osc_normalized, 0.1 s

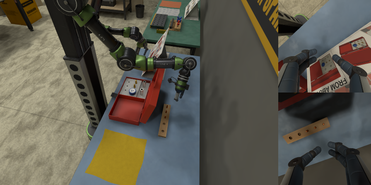R 621 -196 168, 3 4 -100, 32 95 4, 17, tips 0 -17 146, 12 17 147, -12 17 147. L 286 286 118, 0 0 -100, 71 71 0, 40, tips 0 29 145, 12 -28 147, -12 -28 147. Base. Camera 523 -903 947, -15 66 -74, 98 21 0

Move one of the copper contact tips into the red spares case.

[-0.011, -0.041, -0.056, 0.007, 0.001, -0.125, 0.74, 0.000, 0.000, 0.000, 0.000, 0.000, 0.000, 0.000, 0.000, 0.000, -0.001, -0.002, 0.001, 0.000, 0.000, 0.000, 0.37, 0.000, 0.000, 0.000, 0.000, 0.000, 0.000, 0.000, 0.000, 0.000, 0.000, 0.000, 0.000]
